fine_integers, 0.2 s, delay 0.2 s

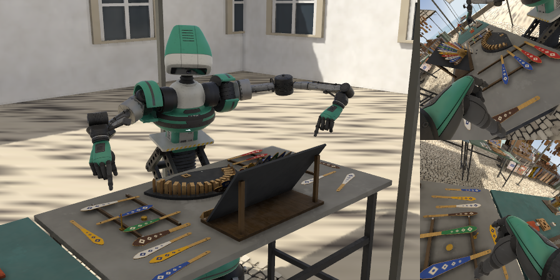R 595 -546 166, 2 21 -98, 90 -43 -7, 72, tips 15 -12 123, 15 106 124, 6 44 74, -10 40 66, -21 39 60. L 460 512 154, -13 -4 -99, -20 98 -1, 72, tips 15 12 123, 15 -106 124, 6 -43 74, -10 -40 66, -21 -39 60. Base. Camera 2123 -979 757, -85 45 -28, 47 88 -1
59479,-54588,16572,-25210,-15695,-1905,7179,1510,-1227,12300,1548,10551,12379,593,4354,7410,-1008,4039,6647,-2138,3912,5992,46047,51234,15425,3039,-29908,398,7177,1512,1224,12301,1546,-10559,12376,594,-4347,7406,-974,-4039,6642,-2096,-3870,6000,0,0,0

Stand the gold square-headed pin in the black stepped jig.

64058,-54368,15262,-26531,-16076,-522,7167,1492,-1201,12307,1568,10563,12422,593,4353,7400,-1014,4058,6640,-2105,3887,6052,46016,51268,15479,3041,-29907,407,7165,1504,1197,12309,1568,-10565,12421,594,-4346,7397,-978,-4049,6624,-2073,-3867,5996,-2,-5,0
